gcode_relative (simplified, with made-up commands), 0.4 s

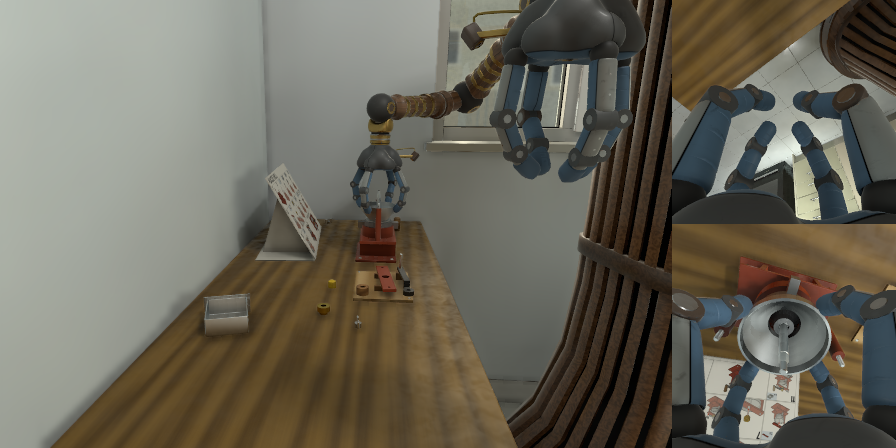R 458 -405 154, 0 0 -100, 64 77 0, 100, tips 0 -59 178, 60 0 178, 0 60 179, -60 0 178. L 413 416 368, 0 0 -100, 0 -100 0, 36, tips 0 28 179, 27 0 179, 0 -27 179, -27 0 179. Base. Camera 703 892 420, -9 -97 -24, -100 9 0

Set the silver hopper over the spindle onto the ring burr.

T1 G91 G1 X-0.2 Y0.1 Z-1.8 A0.0 B0.0 C0.0 S93.9
T1 M100 (thumb) 0.0 -9.9 2.0
T1 M100 (index) 14.9 -0.2 3.2
T1 M100 (middle) 0.0 15.1 3.2
T1 M100 (ring) -14.8 -0.2 3.1
T2 G91 G1 X0.0 Y0.0 Z0.0 A0.0 B0.0 C0.0 S35.3
